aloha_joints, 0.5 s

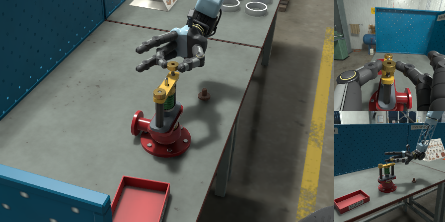R joints 14 77 9 88 71 87 -72, 696 190 227, -9 100 1, 100 9 0, 25, tips 0 -26 175, 30 95 177, 0 22 177, -30 97 176. Torso joints 753. Camera 277 1169 881, 32 -72 -61, -91 -42 1
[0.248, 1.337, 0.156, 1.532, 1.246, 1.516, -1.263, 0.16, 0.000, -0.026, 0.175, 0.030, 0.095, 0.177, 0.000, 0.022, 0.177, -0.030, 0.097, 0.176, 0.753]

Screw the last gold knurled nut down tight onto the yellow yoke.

[0.247, 1.353, 0.157, 1.520, 1.243, 1.514, -1.266, 0.06, 0.000, -0.005, 0.167, 0.030, 0.094, 0.177, 0.000, -0.010, 0.162, -0.030, 0.097, 0.176, 0.753]
